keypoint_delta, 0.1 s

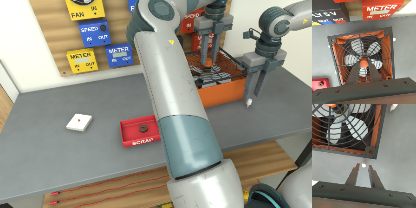R 328 480 585, 0 100 0, 96 0 29, 35. L 187 408 720, 0 100 0, 96 0 29, 31. Base. Camera 546, -3 66 75, 100 5 0

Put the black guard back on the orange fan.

R500500500500500500500500500 L500512500471500491529500509 B500500500
